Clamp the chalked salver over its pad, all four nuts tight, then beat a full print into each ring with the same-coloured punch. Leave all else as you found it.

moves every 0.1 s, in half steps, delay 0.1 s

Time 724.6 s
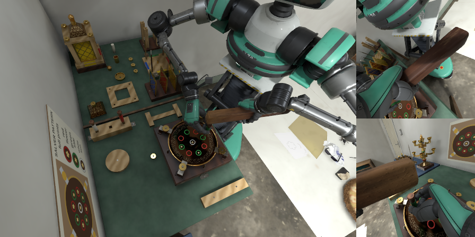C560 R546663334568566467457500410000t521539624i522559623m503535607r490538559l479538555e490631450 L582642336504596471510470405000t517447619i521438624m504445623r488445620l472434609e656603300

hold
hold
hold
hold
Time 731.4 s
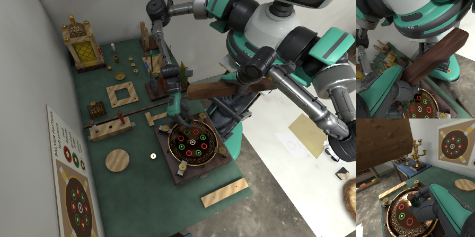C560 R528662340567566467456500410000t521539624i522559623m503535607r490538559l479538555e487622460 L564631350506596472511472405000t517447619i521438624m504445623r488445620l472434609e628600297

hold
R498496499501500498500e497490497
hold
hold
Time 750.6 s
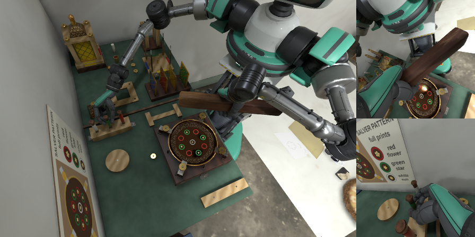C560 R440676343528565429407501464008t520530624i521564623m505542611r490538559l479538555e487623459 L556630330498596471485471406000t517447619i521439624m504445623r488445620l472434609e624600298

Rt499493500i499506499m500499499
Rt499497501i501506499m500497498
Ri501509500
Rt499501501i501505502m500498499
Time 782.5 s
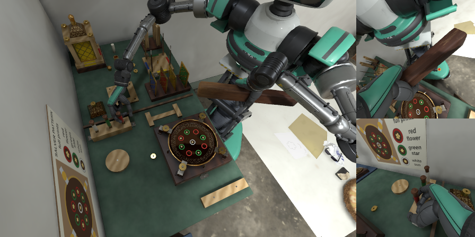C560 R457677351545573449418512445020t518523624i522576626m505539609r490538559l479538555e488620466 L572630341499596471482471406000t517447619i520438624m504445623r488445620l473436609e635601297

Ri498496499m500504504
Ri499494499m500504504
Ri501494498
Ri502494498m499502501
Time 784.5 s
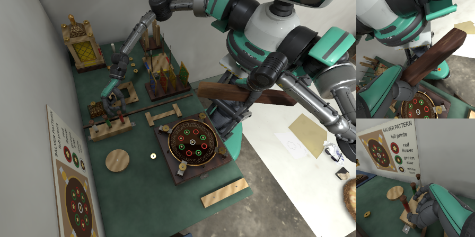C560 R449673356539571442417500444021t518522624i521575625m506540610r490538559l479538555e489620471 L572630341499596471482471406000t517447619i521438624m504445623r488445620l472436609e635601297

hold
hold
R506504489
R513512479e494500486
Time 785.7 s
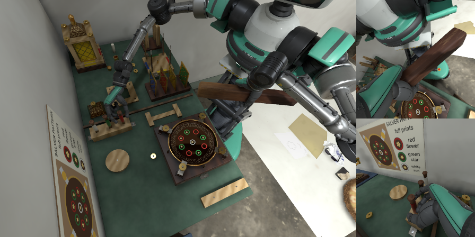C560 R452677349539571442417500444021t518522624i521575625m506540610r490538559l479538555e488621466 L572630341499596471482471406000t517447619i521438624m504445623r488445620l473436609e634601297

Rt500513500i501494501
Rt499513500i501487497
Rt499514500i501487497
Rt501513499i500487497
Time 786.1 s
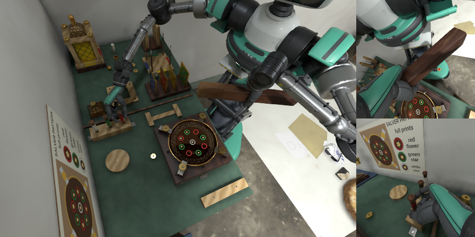C560 R453677349539571442417500444006t517532625i522566625m506540610r490538559l479538555e488621466 L572630341499596471482471406000t517447619i521438624m504445623r488445620l473436609e634601297

Ri499488496
Rt502513497i499488495
Rt502517494i499489495m500499500
Rt501522492 Ll502503499
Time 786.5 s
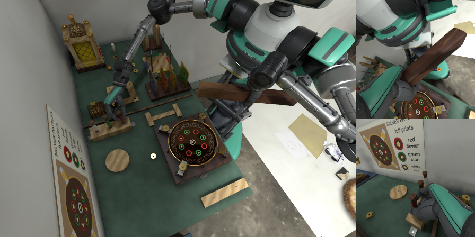C560 R453677349539571442417500444000t518537625i522560623m506540609r490538559l479538555e488621466 L572630341499596471482471406000t517447619i521438624m504445623r488445620l473436609e634601297

Rt501525489
R501498498t500526488m499500502
Rt499525487m499501502 Ll501501500
hold
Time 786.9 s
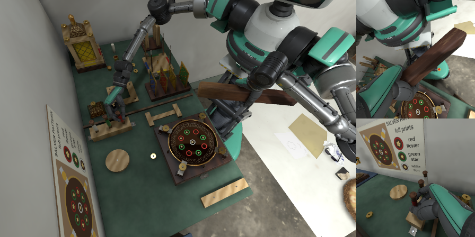C560 R453677349539571442417500444000t520542624i523562623m505539609r490538559l479538555e488622466 L572630341499596471482471406000t517447619i521438624m504445623r488445620l473437609e634601297

R498494499t497502499m500501501
R498482499t495504498
R499468502t493506497m500502501 L501498503500498500500
R501452503t492510497m500504504 L501498504500496500500
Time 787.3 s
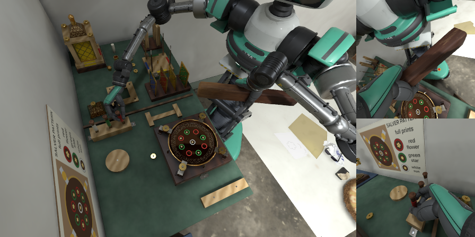C560 R452675349539571442417500444000t519538624i523560623m505538608r490538559l479538555e488621466 L572630341499596471482471406000t517447619i521438624m504445623r488445620l473436609e634601297

R504436501t492514495m500507505 L502498507500496500500
R515422499500496500500t493519493m502508507 L501498509502494501500
R531416495500494500500 L503498509502492501500
R555418492497490501500t505506498m500501502 L503498511500490500500
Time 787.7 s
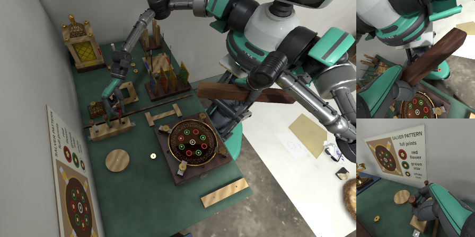C560 R454662349540571443418500443000t515539625i523560623m505540608r490538559l479538555e488617468 L572630343501596471486471405000t517447619i521438624m504445623r488445620l473436609e634601297

R574430490497486501500t508509497m500500503 L504498514500490500500
R592456489497484501500t510513495m500499503 L503498516500490500500
R600478488499482502500t509518493e501488509 L503500516502488501500
R607494488499480502500t505521491m501503504 L503500516502486501500
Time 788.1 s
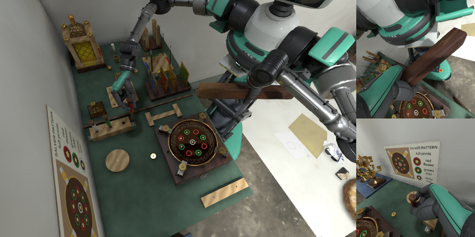C560 R470650347544571445423498436000t522538625i523560623m504538609r490538559l479538555e488613472 L573630345503595470492471405000t517447619i521438624m504445623r488445620l473436609e635601297

R607496486497480501500t499523490m501505504 L503500516502486501500
R609500486497480501500 L503500516499488502500
R607498486497480501500 L502500513499488502500
R607498486497480501500t482495502m500502499 L503498511500490500500
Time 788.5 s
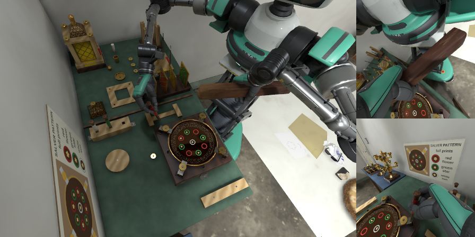C560 R493650345550571451433496426000t528546622i523561623m504539610r490538559l479538555e488613473 L574631348505596471501471404000t517447619i521438624m504445623r488445620l473436609e635601297

R607498486497480501500t477492502m501503499 L503498509502492501500
R607500486499480502500t477490502m501504500 L501498509502494501500
R605502487499480502500t480500497m501506504e493514468 L500498506500494500500
R596512488497482501500t493507497m500506507e495518469 L501498504500496500500
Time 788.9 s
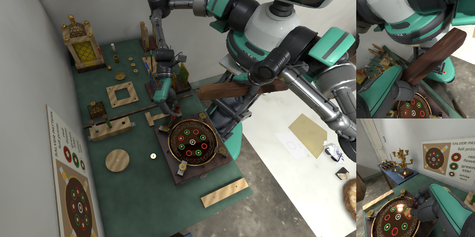C560 R515650343556572458444495417000t513534626i522556621m505539606r490538559l479538555e488616469 L574631350507596472507471404000t517447619i521438624m504445623r488445620l473436609e636601297

R585524489497486501500t502509498m500503505e500524468
R563528493500490500500t507510498m500500503 L501496503
R532516498500494500500t507510498m500499502
Rt508516495m500499502
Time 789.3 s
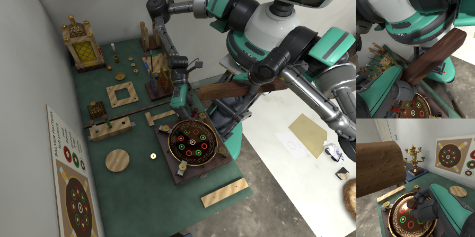C560 R530653341559572462452493413000t513533626i522556621m504540609r490538559l479538555e487620463 L574631350508596472508471405000t517447619i521438624m504445623r488445620l473436609e636600297

Rt510524491m500499503
R500500500t511529488m500500503
R504502499t509529487m500501502
R511506499500498500500t503528486m500503500
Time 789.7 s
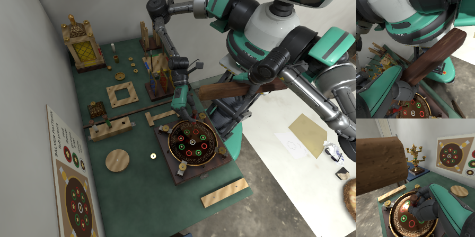C560 R531654341559572463453493412000t522538625i522560622m505539611r490538559l479538555e487621462 L574631350508596472508471405000t517447619i521438624m504445623r488445620l473436609e636600297

R521514498500496500500t495526487m500504500
R530524497499494502500 L499496502t503486492i500512496l500502500
R530524497t484498501m501500500
R522516497500496500500t478496501
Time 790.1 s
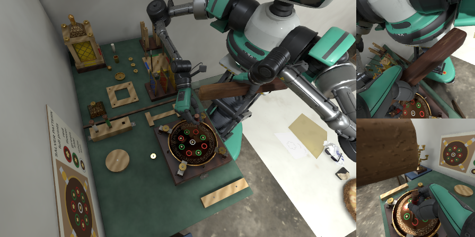C560 R536658341560572464455493411000t528544622i523562623m504540609r490538559l479538555e488623460 L574631351508596472508471405000t518447619i521438624m504445623r488445620l473436609e636600297

R511508499t478498500m500499502
Rt480504497m500501504
Rt493508497m500503505
R502498501t502509498m501506507
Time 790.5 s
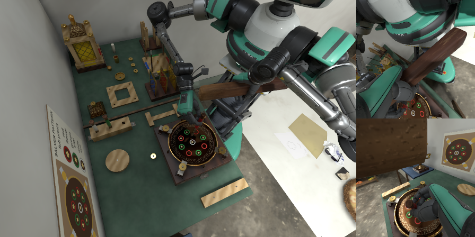C560 R537660340560572465456493410000t512534626i522557621m504537608r490538559l479538555e488625459 L574631351508596472508471405000t518447619i521439624m504445623r488445620l473436609e636600297

Rt505509498m501509507 L500498500
Rt507513496
Rt508520492m500508505
Rt509523490m500508504
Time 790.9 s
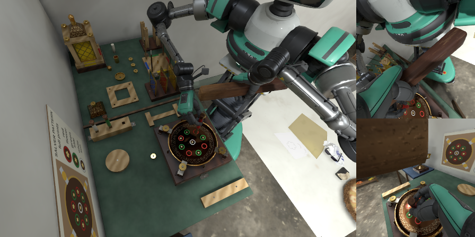C560 R538660340560572465456493410000t517536625i522559622m505541611r490538559l479538555e488625459 L574631350508596472508471405000t518447619i521439624m504445623r488445620l473436609e636601297

Rt508526488m500505502 Lt502486493l501503499
Rt503528486m500502500
Rt497525488m500497498
hold
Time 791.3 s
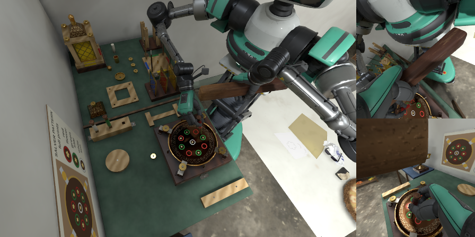C560 R538660340560572465456493410000t525545622i523563623m505544611r490538559l479538555e488625459 L574631350508596472508471405000t518447619i521439624m504445623r488445620l473436609e636601297

Rt491497502m500495499
Rt483494502m501494499
R500498500t478493501m501494499
R491488501499502502500t478499498m501496500 L500496500
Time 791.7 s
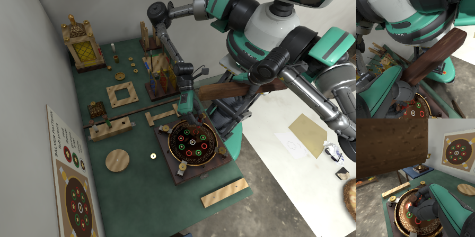C560 R538660340560572465456493410000t517537625i522559622m506537608r490538559l479538555e488625459 L574631350508596472508471405000t518447619i521439624m504445623r488445620l473437609e636601297

R480476504499504502500t488506497m500501503 L501496496500502500500
R458456508501508504500t498507498m499504503 L500496494500506500500
R451450510503508505500t501508498m499505502 L501496492500508500500
R467464504501506504500t502508498m499506502
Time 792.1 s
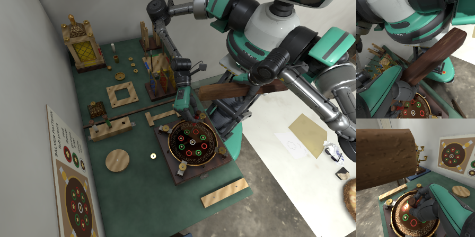C560 R533656341558573463454493412000t516535626i522557622m506535608r490538559l479538555e488623461 L574631350507596472506471404000t518447619i521439624m504445623r488445620l473437609e636601297

Rt503512496m500507503
Rt504517493m500507503
R497498501t504522490m501508505 L500496500
R489494503500502500500t503525488m501508507 L499496496500504500500
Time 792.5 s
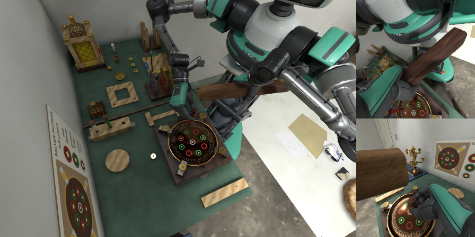C560 R529651341556574462452492413000t519538624i523559622m505540607r490538559l479538555e487620462 L574631349507596471504471404000t518447619i521439624m504445623r488445620l473437609e636601297

R475488505501504503500t502526487m500505506 L501494492500506500500
R458482508501508504500t499524488m500501503 L499494489501508503500
R446478510500510506500 L500494487501510503500
R453480510501510504500 L500494481500514500500
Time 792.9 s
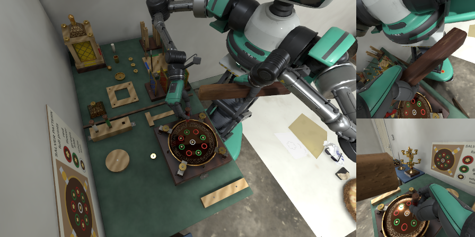C560 R522649342553575460448491415000t521543623i523563623m505543610r490538559l479538555e487618464 L574631347505596471500471404000t518447619i521439624m504445623r488445620l473437609e636601297

R458486508503508505500 L499494477500516500500
R436492509502512507500 L497494476500518500500
R407496515503516509500 L498494479499516502500
R391498518503520511500 L499492483499514502500
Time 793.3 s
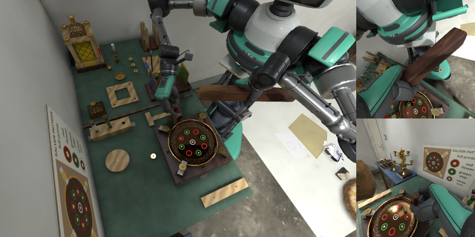C560 R510647344546578457442490419000t520544622i523563623m505543610r490538559l479538555e487615468 L573630342502596471489471405000t518447619i521439624m504445623r488445620l473437609e636601297

R389498519503520511500 L500494487500510500500
R391498518503522511500 L501494492500506500500
R391498518503522511500 L500496494500504500500
R392498516503520511500e500488506
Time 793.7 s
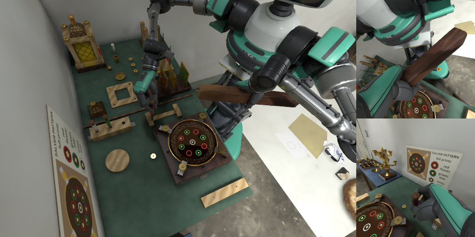C560 R490647346535581454433487427000t520544622i523563623m505543610r490538559l479538555e488612473 L573630340499596471483471406000t518447619i521439624m504445623r488445620l473437609e636601297

R392502516503520511500e499490502
R396520517503520511500e499498497 Lt503485492l501501500
R407540517503518511500
R427562512503516509500
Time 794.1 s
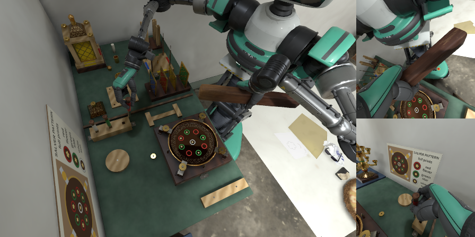C560 R465650350521585451424483438000t520544622i523563623m505543610r490538559l479538555e488611473 L573630339499596470483471406000t518447619i521439624m504445623r488445620l474436609e636601297

R447568508502512507500
R473560504
R489538503 L502496501502500501500
R499516502
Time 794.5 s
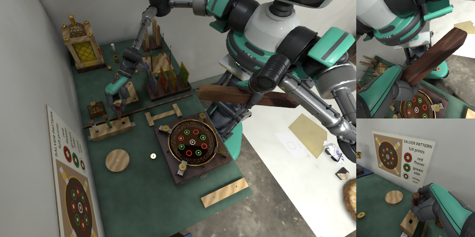C560 R455662351515586451421481443000t520544622i523563623m505543610r490538559l479538555e488615471 L573630339499596470482471406000t518447619i521439624m504445623r488445620l474436609e636602297

hold
L501498503
hold
R500500500
R500500500501500498500
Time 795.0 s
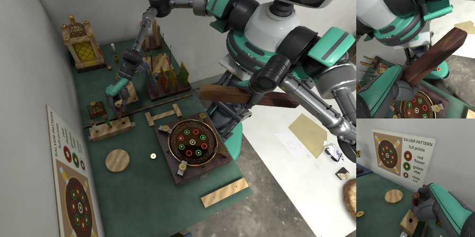C560 R455663351514586451420480443000t520544622i523563623m505543610r490538559l479538555e488616471 L573630339499596471483471406000t518447619i521439624m504445623r488445620l474436609e636602297

R500500500500502494500
R500502500499502489500
R499504497499500485500
R499504497499500483500
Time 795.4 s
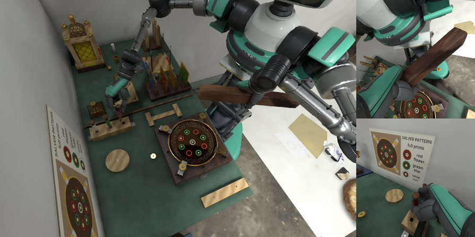C560 R455664351518585451419485443000t520544622i523563623m505543610r490538559l479538555e488616470 L573630339499596471483471406000t518447619i521439624m504445623r488445620l474436609e636602297

R499502497499502483500
R498502499500502487500
hold
R499500502501500498500
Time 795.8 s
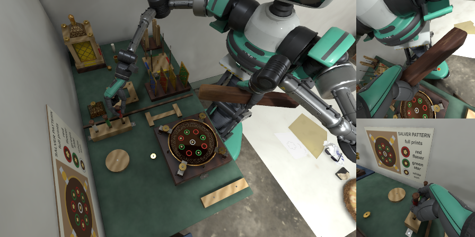C560 R455665350527583450418493444000t520544622i523563623m505543610r490538559l479538555e488616469 L573630339499596471483471406000t518447619i521439624m504445623r488445620l474436609e636602297

hold
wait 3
R502502501
R502504501
R500506500
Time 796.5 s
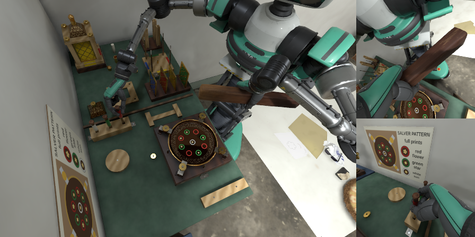C560 R454665350527583451417494444000t520544622i523563623m505543610r490538559l479538555e488616469 L573630339499596471483471406000t518447619i521439624m504445623r488445620l474436609e636602297

R500506500
R500506500
R502504501
R502504501
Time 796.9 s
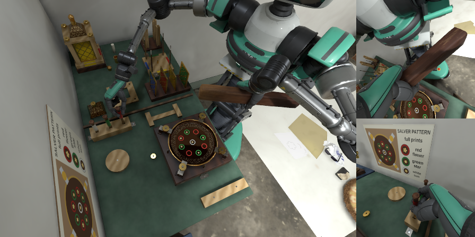C560 R455667350527583451417494444000t520544622i523563623m505543610r490538559l479538555e488616468 L573630339499596471483471406000t518447619i521439624m504445623r488445620l474436609e636602297

R502504501
R499504502
R499506502
R499508502
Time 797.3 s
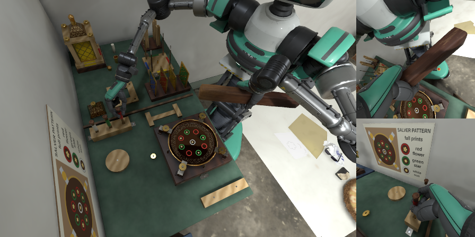C560 R455668350527583451418494444000t520544622i523563623m505543610r490538559l479538555e488617468 L573630339499596471483471406000t518447619i521439624m504445623r488445620l474436609e636602297

R500510500
R500510500
R502512501
R501510503
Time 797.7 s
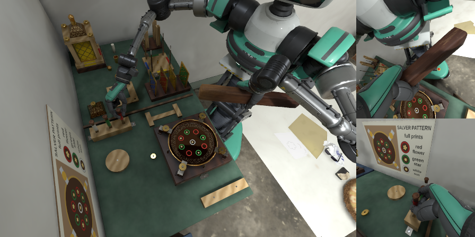C560 R454670350527583451418494444000t520544622i523563623m505543610r490538559l479538555e488618468 L573630339499596471483471406000t518447619i521439624m504445623r488445620l474436609e636602297

R499510502
R500510500
R502510501
R502510501
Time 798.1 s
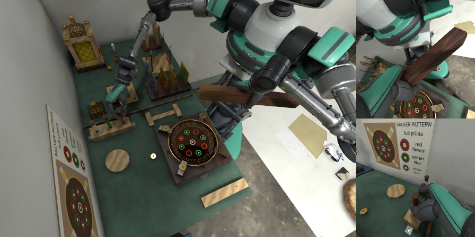C560 R454673350527583451417494444000t520544622i523563623m505543610r490538559l479538555e488619467 L573630339499596471483471406000t518447619i521439624m504445623r488445620l474436609e636602297

R500510500
R500508500 Li499511497
hold
hold
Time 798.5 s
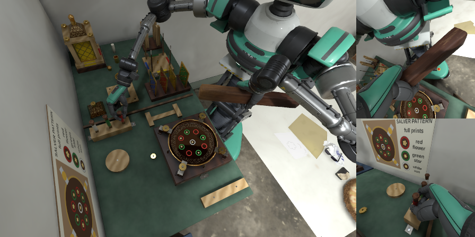C560 R455675350527583451418494444000t520544622i523563623m505543610r490538559l479538555e488619467 L573630339499596471483471406000t518447619i521438624m504445623r488445620l474436609e636602297

hold
Rt501488500i500506499m500495498
Rt504489500i499506499m500494499
Rt505490499i499506499m500494499
Rt501485500i499508500
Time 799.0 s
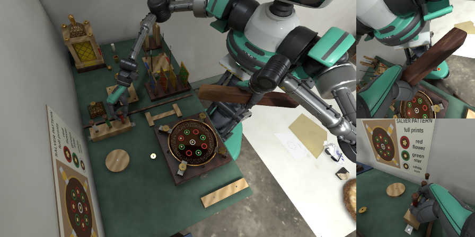C560 R455675350527583451417494444000t521541622i523565623m505541610r490538559l479538555e488619467 L573630339499596471483471406000t518447619i521438625m504445623r488445620l474436609e636602297

Rt497488501i500508501m500501500
Rt495491502i499504501m500503500
Rt495496502i499500501
Ri499498501
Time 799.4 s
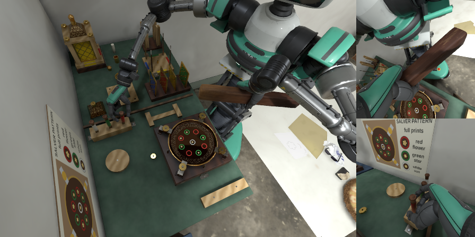C560 R454675350527583451418493444018t521524623i522576623m505538609r490538559l479538555e488619467 L573630339499596471483471406000t518447619i521438625m504445623r488445620l474436609e636602297

Ri500499501
Ri500500501
Ri500501501
hold
R499498502
R497494510
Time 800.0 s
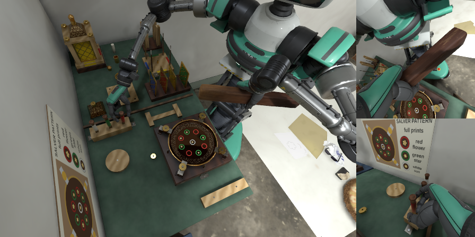C560 R454675350527583451417494444020t518522624i521575625m505540609r490538559l479538555e488619467 L573630339499596471483471406000t518447619i521438625m504445623r488445620l474436609e636602297

R491488520498500499500
R482482530495500494500
R476482534493500489500
R478490522488500484500e501488511
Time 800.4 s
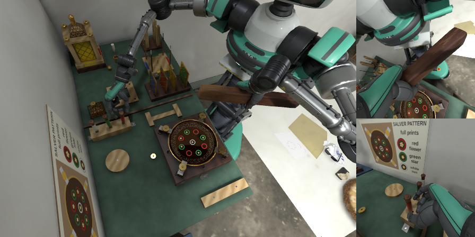C560 R452673354529581449417495444020t518522624i521575625m505540609r490538559l479538555e488618470 L573630339499596471483471406000t518447619i521438625m504445623r488445620l474436609e636602297

R485500508485498481500
R490504499486498483500
R494502498491500489500
hold
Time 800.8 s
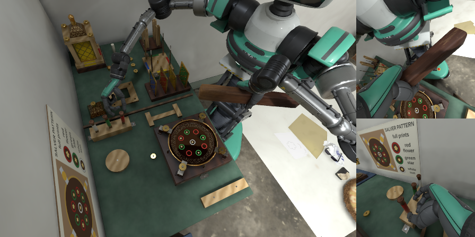C560 R449672356538572443417499444020t518522624i521575625m505540609r490538559l479538555e489617471 L573630339499596471483471406000t518447619i521438625m504445623r488445620l474436609e636602297

hold
hold
hold
R507508490
R515514480
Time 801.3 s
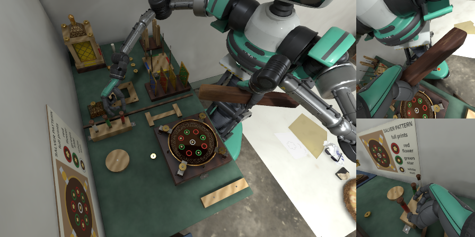C560 R449672356539572442417500444020t518522624i521575625m505540609r490538559l479538555e489618470 L573630339499596471483471406000t518447619i521438625m504445623r488445620l474436609e636602297

R522518471
R521516473
R517512478
R511508487
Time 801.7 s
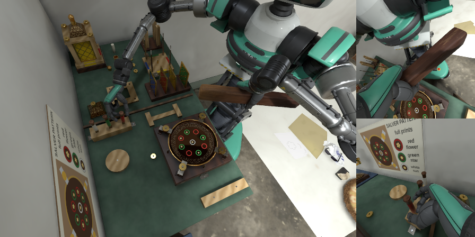C560 R453676350539572442417500444020t518522624i521575625m505540609r490538559l479538555e488620467 L573630339499596471483471406000t518447619i521438625m504445623r488445620l474436609e636602297

R504502493
hold
hold
Rt500506500i500493500
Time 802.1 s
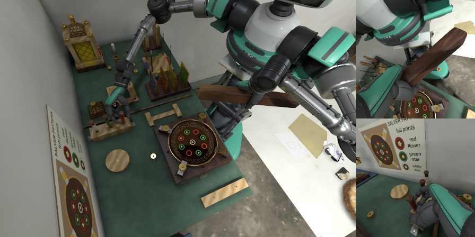C560 R454677349539571442417500444020t518522624i521575625m505540609r490538559l479538555e488620466 L573630339499596471483471406000t518447619i521438625m504445623r488445620l474436609e636602297

Rt499511501i501494501
Rt499511501i501487497
Rt500512500i500487497m500501501
Rt501510499i499488496
